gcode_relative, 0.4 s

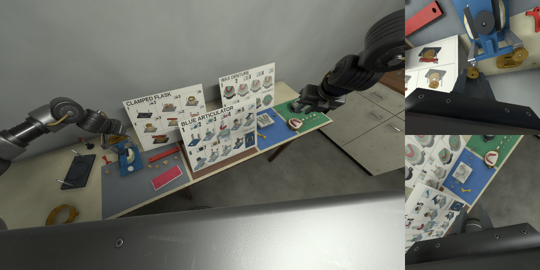R 464 -435 342, 32 -14 -94, -40 -91 0, 26. L 564 360 139, 36 -9 -93, 24 97 0, 26. Base. Camera 121 -7 725, 56 -5 -83, -9 -100 0

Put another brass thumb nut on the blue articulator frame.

T2 G91 G1 X0.0 Y0.6 Z-20.7 A0.0 B0.0 C0.0 S20.1
